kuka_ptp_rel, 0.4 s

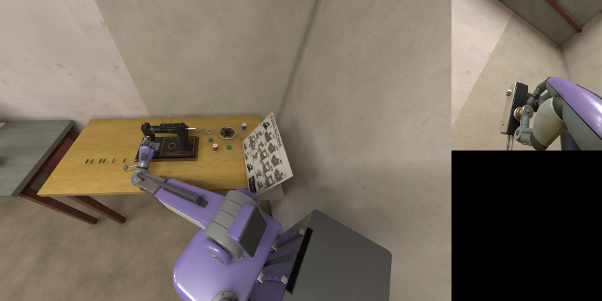R joints -3 61 185 -123 -86 150, 742 -147 949, 63 -77 -14, -21 -33 92, 5, tips 17 29 104, 18 66 106, 7 33 70, -8 29 64, -18 31 57. Torso joints 697. Base. Head -55 52. Camera 0 110 1669, 35 -50 -79, -82 -58 0

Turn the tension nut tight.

PTP_REL {A1 4.08, A2 -0.63, A3 -56.5, A4 -17.21, A5 19.62, A6 -34.40}
GRIP(10.6)
SET_thumb({thumb_x 0.4, thumb_y -2.3, thumb_z -0.3})
SET_index({index_x -1.0, index_y 3.0, index_z 0.0})
SET_middle({middle_x 0.0, middle_y 1.4, middle_z 6.3})
SET_ring({ring_x -1.0, ring_y 0.0, ring_z 3.2})
SET_little({little_x -0.4, little_y -1.0, little_z 3.9})
